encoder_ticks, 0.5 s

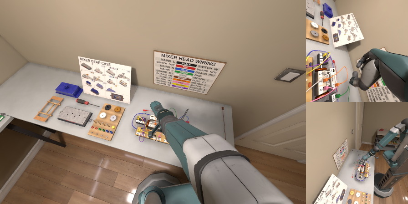R joints -94 21 124 -13 -17, 17 540 257, 16 23 -96, -30 94 18, 7, tips 18 31 107, 18 63 108, 6 43 74. Torso joints 738. Base. Head 82 58. Camera -50 241 855, 7 52 -85, 99 -14 0
978,2282,3457,1899,1857,7,18,31,107,18,63,108,6,43,74,738,0,0,2048,2981,2709

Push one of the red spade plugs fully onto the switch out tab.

969,2399,3187,2285,1612,0,19,40,102,19,52,103,6,43,73,738,0,0,2048,2981,2709
